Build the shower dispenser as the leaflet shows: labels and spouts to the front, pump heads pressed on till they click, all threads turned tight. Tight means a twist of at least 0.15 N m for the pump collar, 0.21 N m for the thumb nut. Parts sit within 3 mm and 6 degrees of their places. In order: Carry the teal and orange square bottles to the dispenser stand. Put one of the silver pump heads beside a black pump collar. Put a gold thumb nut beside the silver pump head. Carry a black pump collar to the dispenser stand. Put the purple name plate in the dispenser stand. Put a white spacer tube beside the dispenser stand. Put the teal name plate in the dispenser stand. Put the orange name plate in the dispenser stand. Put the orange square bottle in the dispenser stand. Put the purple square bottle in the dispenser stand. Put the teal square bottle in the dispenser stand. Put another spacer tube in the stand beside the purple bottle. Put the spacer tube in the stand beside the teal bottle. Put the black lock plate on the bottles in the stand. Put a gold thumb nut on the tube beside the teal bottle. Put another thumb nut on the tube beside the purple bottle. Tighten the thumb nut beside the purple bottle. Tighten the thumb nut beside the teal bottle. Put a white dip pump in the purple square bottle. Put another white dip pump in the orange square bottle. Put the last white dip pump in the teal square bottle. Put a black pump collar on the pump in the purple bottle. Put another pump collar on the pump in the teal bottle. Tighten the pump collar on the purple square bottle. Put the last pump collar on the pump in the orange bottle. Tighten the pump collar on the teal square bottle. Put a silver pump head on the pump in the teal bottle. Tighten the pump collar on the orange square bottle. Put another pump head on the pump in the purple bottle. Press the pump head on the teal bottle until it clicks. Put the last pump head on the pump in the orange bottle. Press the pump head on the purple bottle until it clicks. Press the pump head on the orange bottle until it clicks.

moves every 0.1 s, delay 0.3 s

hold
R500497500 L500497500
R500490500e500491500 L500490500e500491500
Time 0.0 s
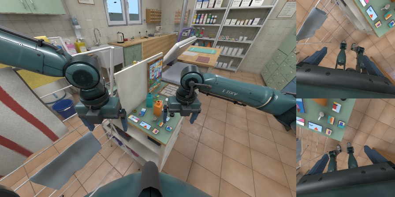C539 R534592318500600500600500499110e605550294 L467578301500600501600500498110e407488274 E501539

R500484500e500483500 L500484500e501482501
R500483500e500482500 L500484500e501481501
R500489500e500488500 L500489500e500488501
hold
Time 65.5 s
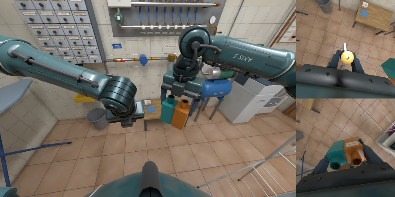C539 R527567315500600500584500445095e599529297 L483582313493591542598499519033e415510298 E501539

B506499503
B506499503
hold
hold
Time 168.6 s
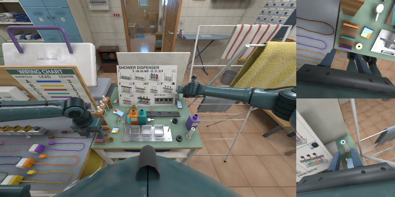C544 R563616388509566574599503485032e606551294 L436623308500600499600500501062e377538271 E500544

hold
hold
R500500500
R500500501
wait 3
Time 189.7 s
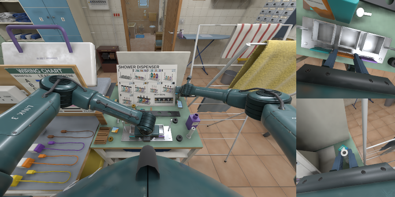C544 R563626402509564576599500488017e593558301 L501634312500598521600500500049e432551309 E500544

hold
R500499500 L500494499
R500496500 L500484497
R500484499500502500500 L495475496499503501505
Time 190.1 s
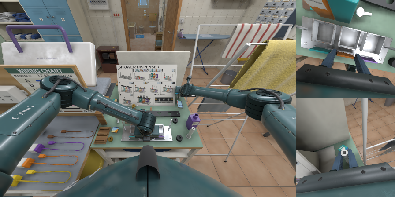C544 R563626402509564576599500488017e593558301 L501634312500598521600500500057e432551309 E500544

R499466497499504501500 L487469495498510502500
R496454494499506501500 L478468497497516503500
R494451491499507500500 L471471500497517503500
R491453487499507500500 L467476504496517503500
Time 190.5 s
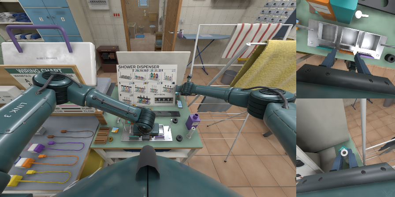C544 R563621401511564576599500486017e594556301 L499626311500598520600501496061e431547309 E500544

R488455482499507500500 L464479507496517503500
R483463474499507500500 L463482508497517503500e462481482
R477471468499507500500 L463483508497517502500e466483480
R474482464499507500500 L462485509496517502500
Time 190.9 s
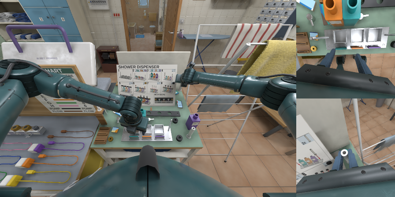C544 R561600397518565574597500476017e598546300 L486614311500599515595505470062e417537306 E500544

R471494460499507500500 L461486511497517502500
R470504459500508500500 L461488512497517502500
R471511459500508500500 L462488511497517502500
R472517460500507500500 L461489512497518502500
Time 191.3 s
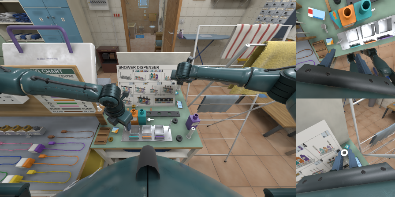C544 R551589382525566571594500466017e598539300 L470608315501599510585505447062e401531297 E500544

R473521462500507500500 L461491513497518502500
R474526464500507500500 L461493513497517501500
R475529465500507499500e469511511 L461493514497517501500
R477533467500507499500e465504511 L463495514497517501500e490498485
